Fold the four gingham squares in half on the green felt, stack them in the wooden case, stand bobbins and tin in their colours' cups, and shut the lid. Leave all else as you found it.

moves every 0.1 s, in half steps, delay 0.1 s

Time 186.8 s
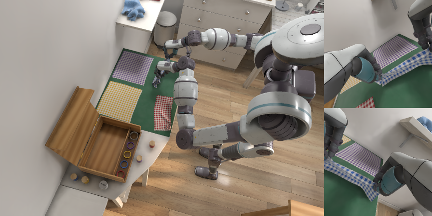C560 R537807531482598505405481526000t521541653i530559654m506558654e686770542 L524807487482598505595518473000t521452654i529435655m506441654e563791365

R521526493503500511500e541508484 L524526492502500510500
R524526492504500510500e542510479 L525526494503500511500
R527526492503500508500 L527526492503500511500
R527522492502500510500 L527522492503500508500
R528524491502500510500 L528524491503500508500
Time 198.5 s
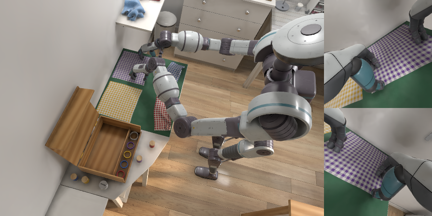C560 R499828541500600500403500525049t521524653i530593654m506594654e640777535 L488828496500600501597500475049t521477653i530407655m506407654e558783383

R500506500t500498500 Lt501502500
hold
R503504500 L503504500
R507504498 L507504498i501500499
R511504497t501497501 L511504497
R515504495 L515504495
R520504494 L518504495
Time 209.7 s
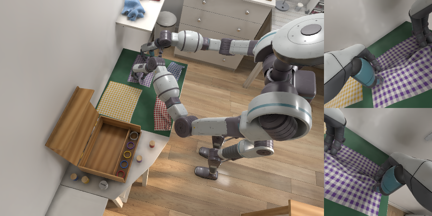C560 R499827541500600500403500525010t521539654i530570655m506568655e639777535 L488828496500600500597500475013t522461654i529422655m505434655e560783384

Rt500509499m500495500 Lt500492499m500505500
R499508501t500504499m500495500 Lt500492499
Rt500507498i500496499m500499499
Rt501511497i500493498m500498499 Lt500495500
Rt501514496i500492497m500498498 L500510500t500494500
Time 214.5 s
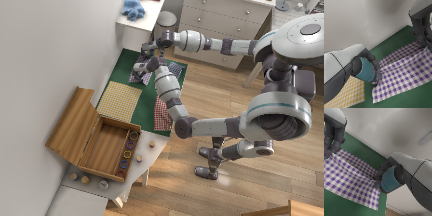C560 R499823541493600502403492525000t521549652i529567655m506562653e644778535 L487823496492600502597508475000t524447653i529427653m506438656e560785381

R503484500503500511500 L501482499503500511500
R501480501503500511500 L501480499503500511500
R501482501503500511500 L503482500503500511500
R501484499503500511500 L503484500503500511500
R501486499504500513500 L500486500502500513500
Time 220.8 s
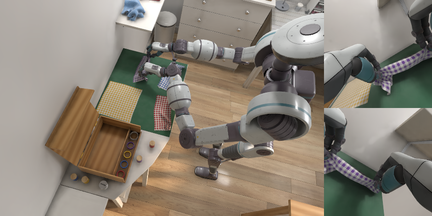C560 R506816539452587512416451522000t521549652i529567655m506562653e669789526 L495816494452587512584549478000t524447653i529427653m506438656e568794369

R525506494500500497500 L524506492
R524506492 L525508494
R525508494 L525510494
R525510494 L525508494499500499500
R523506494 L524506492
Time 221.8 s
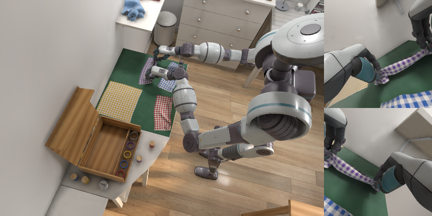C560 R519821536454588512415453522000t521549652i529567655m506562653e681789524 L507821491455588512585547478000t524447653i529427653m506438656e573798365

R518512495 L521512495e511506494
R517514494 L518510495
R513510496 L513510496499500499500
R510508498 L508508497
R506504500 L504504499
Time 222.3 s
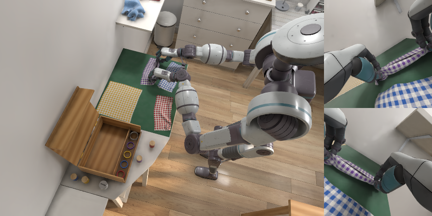C560 R522824535455588512414453522000t521549652i529567655m506562653e685789523 L511824490455589511586546477000t524447653i529427653m506438656e576799363

L503502500
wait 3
R500500500t501505499i500497498m500501500 Lt499495498i500501500m500503498
Rt500497500i500504500m500508501 Lt498504500i500497501m500494499
Rt500488501i500512500m500517501 Lt498515500i500493501m500487500
Rt500484501i500514500m500517501 Lt498519501i500492501m500483500
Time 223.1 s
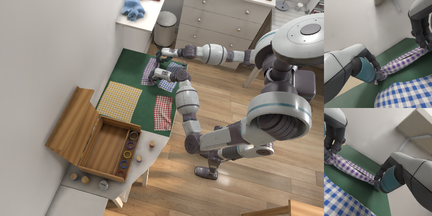C560 R523824535455589512414453522004t521546652i530571654m506570654e685789523 L511824490455589511586546477002t523451653i530424654m506433655e576799363

Rm500512500 Lt499516500m500487499
Lm500491499
Rm500502500 Lt500503500
hold
hold
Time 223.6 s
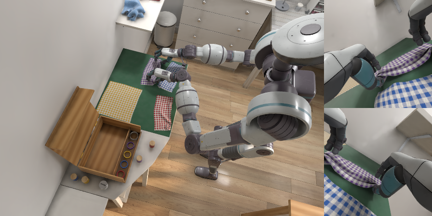C560 R523824534455589512414453522028t521534653i530582654m506582654e685789523 L511824490455589511586546477028t522467653i530418655m506417654e576799363

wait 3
L503500500
R501498499
hold
L501498499501498499500
R501500501500500497500
hold
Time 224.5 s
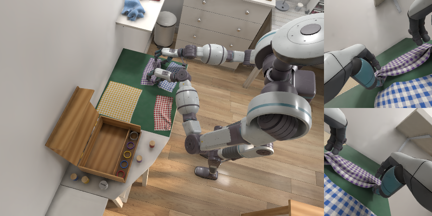C560 R523824534455589512414454522028t521534653i530582654m506582654e685789523 L512824490456589512586546478028t522467653i530418655m506417654e577800364

R500498500 L500500500
hold
R501498499 L501498499
hold
hold
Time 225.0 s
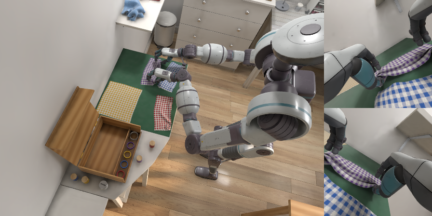C560 R523823534456589512414455522028t521534653i530582654m506582654e685788523 L512823490456589512586546478028t522467653i530418655m506417654e577800363

hold
R504498499t500498500i500502500m500502500 L504498499t500501500i500499500m500499500
R510494498t500495500i500505500m500506500 L510496496499500499500t500504500i500495500m500496500
R520490497500500497500t500494500i500506500 L518492493t500506500i500494500m500495500
R525488497499500496500 L522488491499500496500t500505500
R528484494497500494500 L525482491498502493500
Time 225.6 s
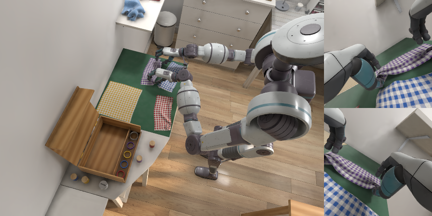C560 R527822534457590511413456523039t521528653i530588654m506588654e688787524 L515822489457590511587544478038t521472654i530413655m506413654e578800363

R525480497497500492500 L522478491497502492500m500499500e497500497
R513474498497500489500 L513474496497500489500e490494504
R501472501495500485500 L501472499495500485500
R493470502494500480500 L494468503494500480500
R493472502494500477500 L494472503493500479500
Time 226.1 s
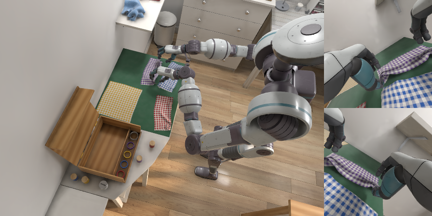C560 R530816533467594508409466524040t521528653i530588654m506588654e687780532 L518816487467594509591534476040t521472653i530412655m506412654e576799364

R493472502494500477500 L494472503494500477500
R493472502495500479500 L490472502495500479500
R489474503495500479500 L489474503494500480500
R483476506494500480500 L485476505494500480500
R479480507494500480500 L477480506494500480500
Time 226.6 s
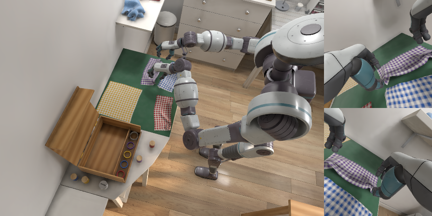C560 R528809534485599504404485525040t521528653i530588654m506588654e675774541 L517809488485599504596515475040t521472653i530412655m506412654e572796372

R477482506494500480500 L475482506495500482500
R477486506494500483500 L477486506495500485500
R479488505496500487500 L482488505496500487500
R486492503497500492500 L487492504498500490500e483486514
R490494502500500494500 L492492503500500494500
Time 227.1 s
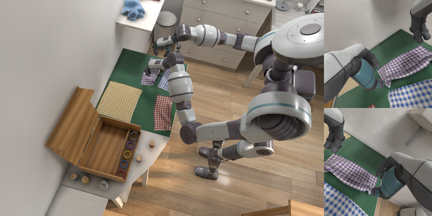C560 R524806535498600500403498526040t521528653i530588654m506588654e663771544 L512806489499600500597501475040t521472653i530412655m506412654e568792378

R496498501500500497500 L494496500
hold
R501498501
hold
hold
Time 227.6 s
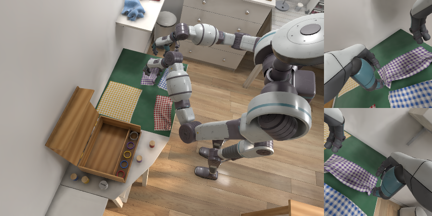C560 R523805535500600500403500526040t521528653i530588654m506588654e662771544 L511805489499600500597501475040t521472653i530412655m506412654e567791378

hold
R499502499500498500500t500502500i500501500 L499502501t500498500i500501500m500501500
R496504499t500505500i500498500m500499500 L496504504499502499500
R491508497500496500500t500501500i500499500 L493506507500504500500
R489512495500496500500t500502500 L490508510500506500500
R487516493500494500500t500498500i500499500 L490514513500508500500
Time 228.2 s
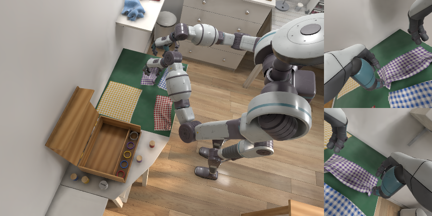C560 R522807535500600500403500523037t521530653i530587654m506587654e660772543 L510807491500600500596500472037t522471653i530413655m506413654e567790379

R487520493500494500500t500499500 L489518514500510500500
R486524495501492501500 L489522514501512501500
R487528493500492503500 L488526513501512501500
R487528493500492503500 L490530513501512501500
R490532496500492500500 L492530511501510501500
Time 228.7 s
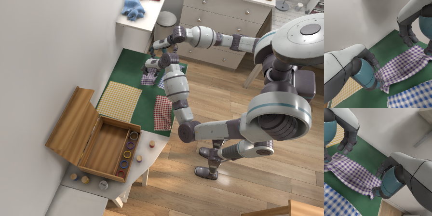C560 R519813533499600500401499517037t521529653i530587654m506587654e659774542 L507812494499600500593501463037t522471653i530413655m506413654e566790378

R493534496500492500500 L495534509501510501500
R496534499500492500500 L497534506500510500500
R499534499500494503500 L500536503500508500500
R499532499 L500536503
R500532500 L501534501501502501500e504506490
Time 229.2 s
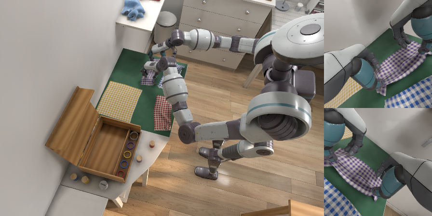C560 R517822532498600500401498511037t521529653i530587654m506587654e659775540 L507821496499600500590501457037t522471653i530413655m506413654e567791377

R500528500 L500530500
R500520500 L499522499
R500514500 L500516500
R500506500
L500502500
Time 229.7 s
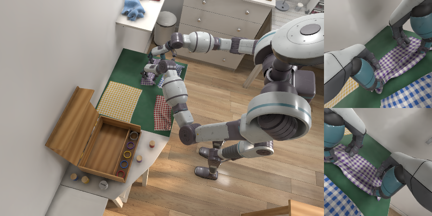C560 R517826532498600500401498511037t521529653i530587654m506587654e659777539 L507826496498600501590502456037t522471653i530413655m506413654e568792376

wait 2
R500502500
L500502500
R500504500 L500504500
R500504500 L500506500
R500504500 L500506500
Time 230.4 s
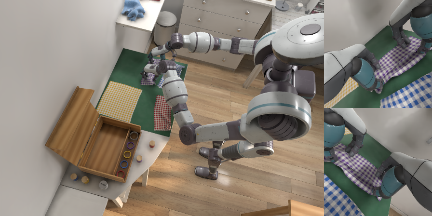C560 R517827532498600500401498511037t521529653i530587654m506587654e659777538 L507827496498600501590502456037t522471653i530413655m506413654e568792376

R500504500
R500504500 L500504500
R500504500 L500506500
R500504500 L500506500
Lt500501500
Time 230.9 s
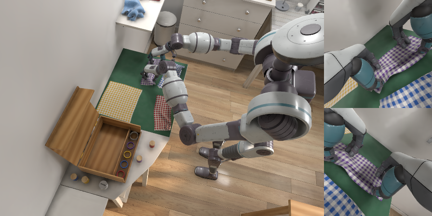C560 R517827532498600500401498511037t521530653i530587654m506587654e659777538 L507828496498600501590502456037t521470653i530413655m506413654e568792376

hold
Li501501500
Lm500501500
R499504501500500500500
Rt500499500
hold
R500504500t500499500
R500504500500500500500 Lt500502500i499500500
R500504500500500497500 L500506500499500499500
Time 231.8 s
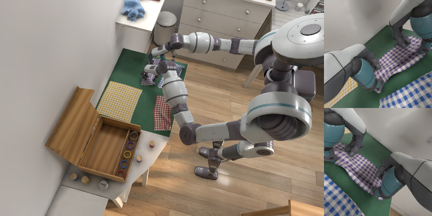C560 R517828532498600500401498511037t521530653i530587654m506587654e659777538 L507828496498600501590502456036t521470653i530413655m506414654e568792376

L500504500
R499502501500500497500 L497504500499500496500m500499500
hold
R500504500t500499501
R500504500 Lt500500501
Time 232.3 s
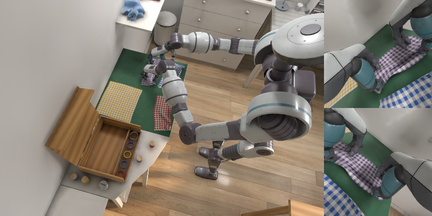C560 R517828532500600500401500511037t521529654i530586654m506587654e658777538 L507828496500600500590500456038t521472653i530413655m506413654e567792376

L501504499t500499500
hold
Rt500499500 Lm500501500
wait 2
Rt500496499i500504500m500503500 Lt500504500i501497499m500496500
Rt501491499i500508500m500508500 Lt500508500i501493499m500493500
Rt501486499i500513500m500513500 Lt500511500i501488499m500490500
Rt501484500i501517500m501517500 L500504500t500516500i500484500m500489500
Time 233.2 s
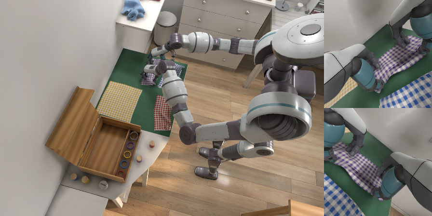C560 R517828532500600500401500511051t522522653i530592654m506593654e658777538 L507828496500600500590500456049t521476653i530407654m506407654e568792376

Rt500489501i501519500m501518500 Lt500518500i500482500m500489500
Rt499491500i501519499m501519499 Lt500521499i499488500m500488500
Rt499492501i500518499m500518499 L500504500t500521498i499492500m500485500
Rt500492500i500509499m500516499 Lt500516498i500497501m500484500
Rt500493500i499498501m499506500 Lt500504500i500498501m500486500
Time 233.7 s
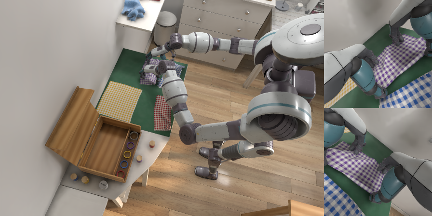C560 R517828532500600500401500511094t521506653i530620653m506620653e658777538 L507828496500600500590500456094t521504652i530388654m506390654e568792376

Rt500495499i499493501m499494501 L497504500t500494501m500490500
R500504500t500497500m499490502 Lt500491502
Rt500499500i500497500m500491501 Lm500498501
R500506500t500502500m500492501 L500506500m500501501
Lm500502501
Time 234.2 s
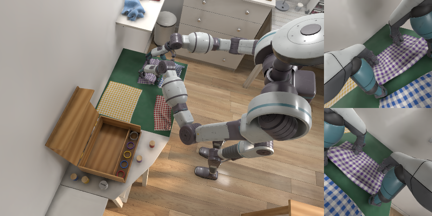C560 R517828532499600500401499511091t521503653i530612654m506615654e658777538 L507828496500600500590500456092t521497653i530388655m506381654e568792376

Rt500502500m500493500 Lm500498500
Lt500496500i500502500m500501500
Rm501494500 L500504500t500493500i500505500m500503500
Lt500492500
Lt500493500i500505500m500505500
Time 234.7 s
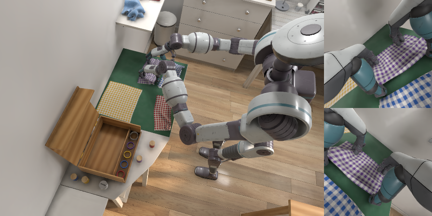C560 R517828532500600500401499511088t521504653i530612654m506611654e658777538 L507828496500600500590500456086t521493653i530391655m506382654e568792376

Lt500494500i500504500m500505500
Lt500499500i500502500
Lt500502500i500501500
R503504500m500498500 Lt500502500
Rm500498501
hold
R500506500
R500506500
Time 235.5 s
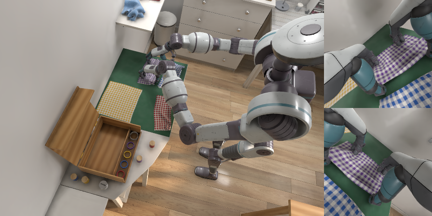C560 R517828532499600500401499511088t521504653i530612654m505611654e658777538 L507828496500600500590500456081t521491653i530392655m506386654e568792376

Rm499499500
hold
Rm499500500
hold
R501504501t500504500i500495500m500496500 L500502500t500497500i500503500m500502500
R501500501t500508500i500492500m500493500 L500496500t500494500i500505500m500503500
R501492501t500511500i500489500m500489500 L500488500t501492500i500506500m500504500
R500482500t500511500i500494500m500489500 L499476501t500493500i500506500m500504500
R500472500t500504500i500494500m500496500 L500468500t500494500i500505500m500505500
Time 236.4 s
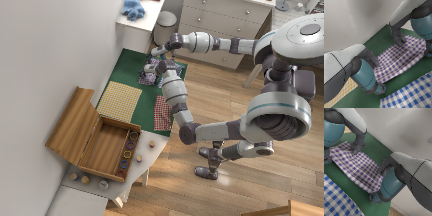C560 R517826532500600500401500511067t522514653i530602654m506601655e658777539 L507826496500600500590500456069t522484653i530398655m506390654e567792377

R500468500t500503500i500496500m500497500 L500466500t500502500i500501500m500501500
R500478500t499500500i500498500m500499500 L501478499500498500500t500499500i500502500m500503500
Rt500499500 Lm500505500
Rt500502500i500499500m500499500 Lt500499500i500502500
Rt500503500i500498500 Lm500505500
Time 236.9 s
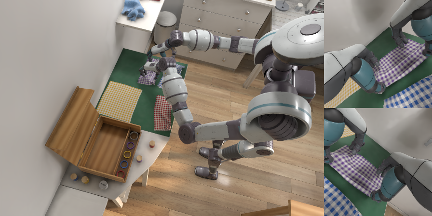C560 R517822532500600500401500511063t521516653i530599654m506599655e657775540 L507821496500600500590500457063t522482653i530401655m506396654e567791377

Rt500501500i500500501 Lm500505500
R500500500t500501500i500500501 L500500500t500499500i500501500m500500501
R499496499500502500500 L499496496500498500500t500495500i500504500m500501500
R499490499i500499500 L497490492t499500500i501500500m500502500
R497482494500504500500 L494484486500496500500t500501500i500499500
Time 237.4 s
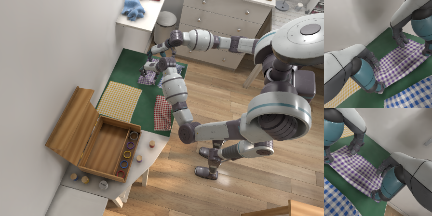C560 R517821532500600500401500512060t521518653i530599655m506598655e657775540 L506820495500600500591500458057t522480653i530404655m506400654e566791377

R497478494500506500500 L493478482500492500500
R494472492500508500500 L491472478500490500500
R494468492500508500500 L490472476500490500500
R494466492500508500500 L488470475500490500500
R493468493500508500500 L488468475500490500500
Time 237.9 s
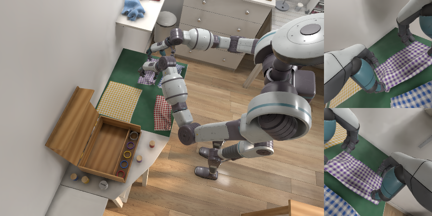C560 R516813530500600500402500518060t521518653i530598655m506598655e655775540 L504813489500600501594500465059t521482653i530402655m506402654e566791375

R493468493500508500500 L488468475500490500500
R494466492500508500500 L490470476499490499500
R496470493500508500500 L491474478497492500500
R496476496500506500500 L493476482499494501500
R497484497500504500500 L493482487500494500500
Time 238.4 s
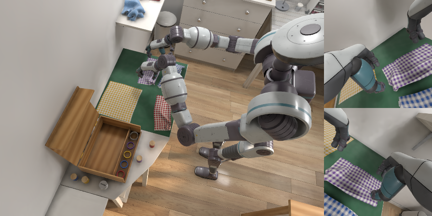C560 R514805529500600500403500525060t521518653i530598655m506598655e651775539 L501805483500600500596500473059t521482653i530402655m506402654e564790374

R497488497 L494488492
Le491496497
hold
hold
hold
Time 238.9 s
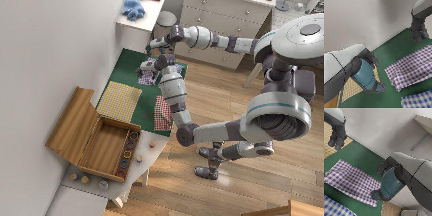C560 R514804528500600500403500526060t521518653i530598655m506598655e651775539 L501804482500600500597500474059t521482653i530402655m506402654e563790373

R504502501t500502500i500497500m500497500 L503500503t500498500i500503500m500502500
R506504503t500505500i500494499m500495500 L507502507500502500500t500495500i500505500m500505500
R510506504500498500500m500495500 L512504514i500505500
R513508507t500504500m500496500 L516504518500504500500t500496500i500504500m500505500
R517514511499496499500t500501500m500499500 L519508524500506500500m500501500
R520518514499494499500t500504500i500497500m500499500 L520512525499508501500t499500500m500501500
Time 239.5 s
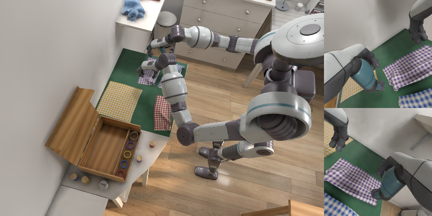C560 R516805529500600500403500525050t522523653i530592654m506592655e654775540 L503805485500600500596500472049t522477653i530408655m506407654e564790375

R520520514500494500500t500501500i500499500 L522518526499508501500t500499500i500501500
R520522511500494500500t500502500m500498500 L522522526500508500500m500501500
R519526510500494500500t499500500m500499500 L520524522501508499500
R514526508500494500500 L517526519500508500500
R510528507500494500500m500501500 L514528517500508500500i500499500
